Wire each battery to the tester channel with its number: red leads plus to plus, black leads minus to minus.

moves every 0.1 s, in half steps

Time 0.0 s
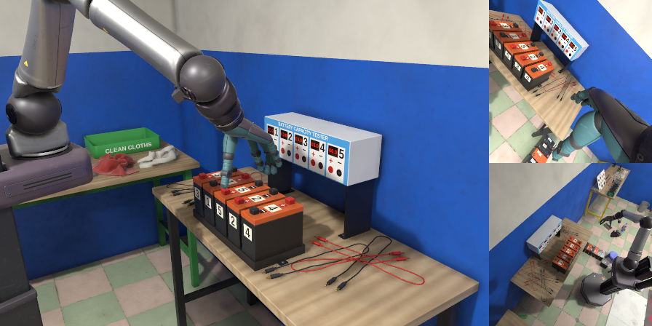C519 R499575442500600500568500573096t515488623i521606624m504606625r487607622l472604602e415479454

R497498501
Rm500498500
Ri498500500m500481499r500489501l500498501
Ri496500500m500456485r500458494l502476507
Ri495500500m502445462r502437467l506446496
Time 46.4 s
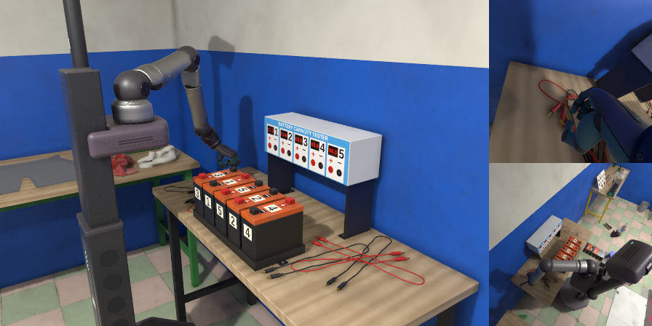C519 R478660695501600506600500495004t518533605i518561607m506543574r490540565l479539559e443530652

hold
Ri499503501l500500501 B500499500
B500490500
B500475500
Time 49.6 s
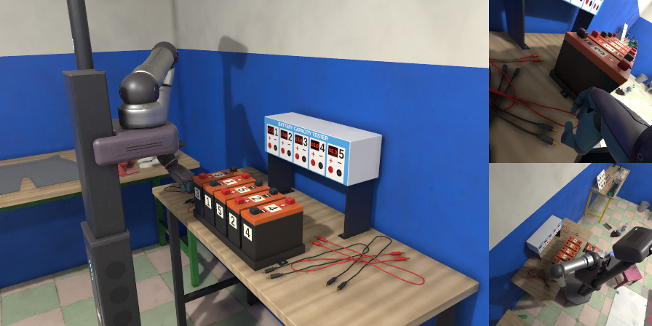C519 R440661622513598517580500440008t518530606i518563607m506543574r490540566l479539560e424525640

R439498407506508496500
R455500427e438522504
R473504452503502499500e455518503
R484504471e473512502
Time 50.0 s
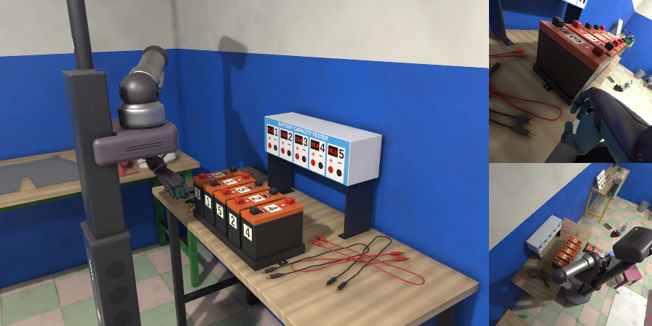C519 R434661612515597519578500438008t518530606i518563607m506543574r490540566l479539560e414528641

Re491508501
hold
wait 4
R501500498
R502500501
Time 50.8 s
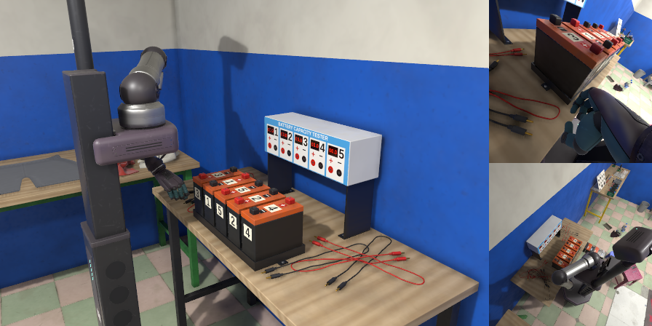C519 R433661611515597519578500438008t518530606i518563607m506543574r490540566l479539560e413529641

hold
hold
R501500498
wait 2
R512516512t499496500i499504500
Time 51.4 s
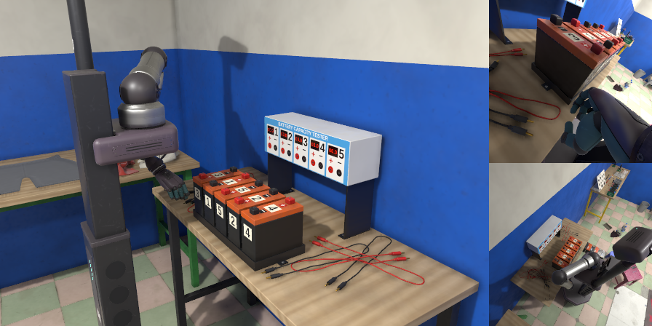C519 R433661611515597519578500438008t518530606i518563607m506543574r490540566l479539560e413529641

R526536526
R536560539t500497500
R537574540i500501500
R529572530
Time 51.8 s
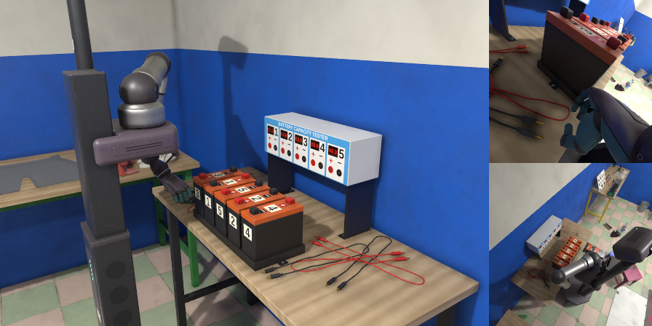C519 R437669616515597519578500438014t517526606i517567608m506543574r490540566l479539560e416535643

R519560517
R508538508
hold
hold
